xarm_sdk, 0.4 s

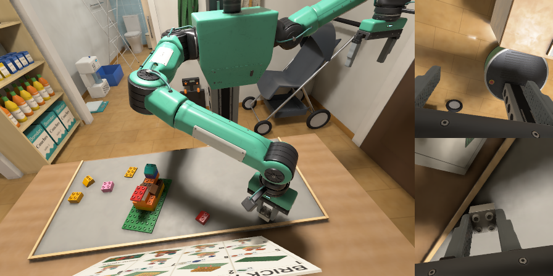R 702 -69 42, 0 1 -100, -76 -65 -1, 30. L 398 370 319, 0 0 -100, 0 -100 0, 110. Base. Camera 954 -251 567, -76 9 -65, 17 98 -7
right.set_servo_cartesian([701.8, -68.8, 41.6, -179.6, 0.2, -49.2])
right.set_gripper_position(234)
left.set_servo_cartesian([398.4, 370.3, 319.2, 179.9, 0.1, 0.0])
left.set_gripper_position(850)
base.move(0.0, 0.0, 0.0)

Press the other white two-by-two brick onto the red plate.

right.set_servo_cartesian([677.2, -146.7, 93.7, -179.3, 0.3, -42.6])
right.set_gripper_position(142)
left.set_servo_cartesian([397.7, 369.9, 319.6, 180.0, 0.1, 0.0])
